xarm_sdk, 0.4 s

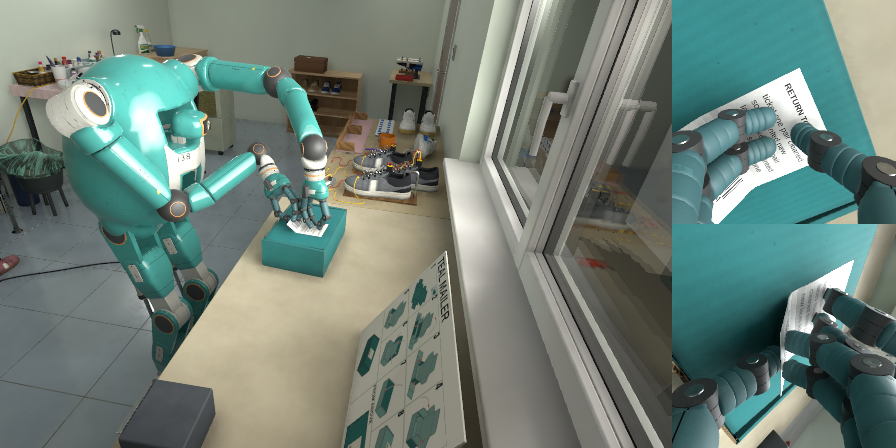R 475 -11 868, 65 -42 -64, 72 6 69, 0, tips 0 -7 145, 12 7 146, -12 5 146. L 549 -14 865, 8 -3 -100, 87 -48 9, 9, tips 0 13 144, 12 -13 145, -12 -13 145. Base. Camera 842 -1039 1476, -19 85 -49, 96 26 6
right.set_servo_cartesian([475.3, -10.9, 868.1, 132.7, 19.7, 74.4])
right.set_gripper_position(0)
right.move_thumb(0.0, -7.3, 145.0)
right.move_index(11.5, 6.9, 146.5)
right.move_middle(-11.5, 4.6, 145.9)
left.set_servo_cartesian([549.2, -14.3, 864.5, 174.9, -0.6, 61.0])
left.set_gripper_position(63)
left.move_thumb(0.0, 13.3, 144.5)
left.move_index(11.5, -13.5, 144.6)
left.move_middle(-11.5, -12.7, 144.8)
base.move(0.0, 0.0, 0.0)

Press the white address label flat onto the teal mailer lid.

right.set_servo_cartesian([476.7, -10.6, 869.2, 132.8, 19.6, 74.4])
right.move_thumb(0.0, -10.1, 145.3)
right.move_index(11.5, 9.2, 146.7)
right.move_middle(-11.5, 6.9, 146.1)
left.set_servo_cartesian([550.3, -13.7, 856.3, 174.4, -0.5, 60.7])
left.set_gripper_position(92)
left.move_thumb(0.0, 15.9, 145.2)
left.move_index(11.5, -16.3, 147.2)
left.move_middle(-11.5, -16.9, 147.4)
